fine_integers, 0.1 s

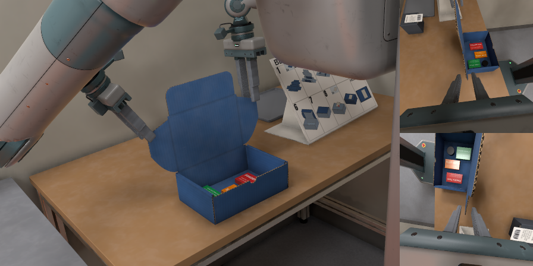R 634 -242 994, -10 0 -100, 99 5 -10, 32. L 617 103 988, -5 -53 -85, -99 -5 9, 32. Base. Camera -343 500 1402, 80 -46 -38, -53 -84 -10
63406,-24215,99370,-21180,-22240,1081,3151,61686,10343,98781,19464,-18039,4617,3172,0,0,0

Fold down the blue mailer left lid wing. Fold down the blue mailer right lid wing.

63240,-24315,97081,-21183,-22239,1110,3151,61544,9092,96888,19418,-18081,4595,3172,6,14,-2
